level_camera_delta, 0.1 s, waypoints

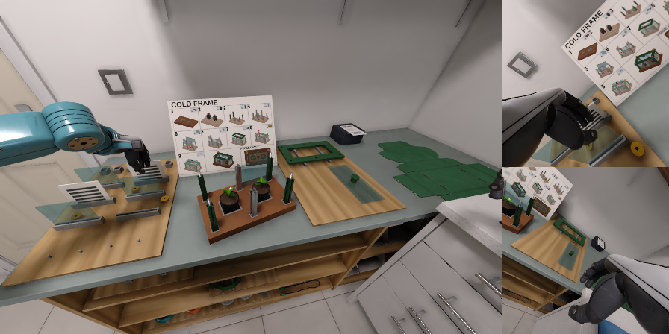R 457 221 181, 0 100 0, 4 0 100, 46, tips 15 16 124, 24 77 125, 6 77 125. L -332 311 409, -2 100 10, 22 10 -97, 15, tips 15 -32 124, 24 -61 125, 7 -62 125. Base. Head 6 37. Camera 1272, 0 61 80, 100 0 0

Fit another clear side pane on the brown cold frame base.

R499500501500500500500t500500500i500499500m500500500 L469514496500502500500t500501500i500500499m500500500 B500500500 E501500
